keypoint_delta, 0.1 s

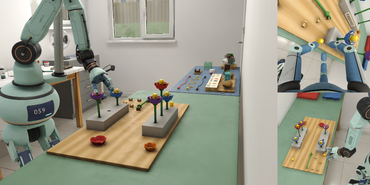R -156 319 1261, 52 71 -48, -33 -35 -88, 34, tips 0 -25 146, 21 13 147, -22 13 147. Base. Camera 406, -1 25 97, 100 3 0

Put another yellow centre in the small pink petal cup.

R503504498501502505498499497t500500500i500500500m500500500 B500500500
